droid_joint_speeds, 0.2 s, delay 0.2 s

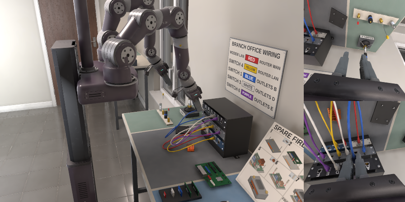R joints -27 49 26 93 50 -14 -24, 480 -22 205, 39 -1 -92, 0 100 -1, 12. L joints 12 17 48 117 -12 -32 -1, 400 239 279, 50 0 -87, 1 100 0, 32. Torso joints 984. Base. Camera -53 -1114 735, 23 90 -38, 97 -26 -2

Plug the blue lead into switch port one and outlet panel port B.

[0.03, -0.05, 0.31, -0.19, -0.53, -0.20, 0.36, 1.00, 0.00, 0.00, 0.00, 0.00, 0.00, 0.00, 0.00, 0.66, 0.000, 0.000, 0.000, 0.00]
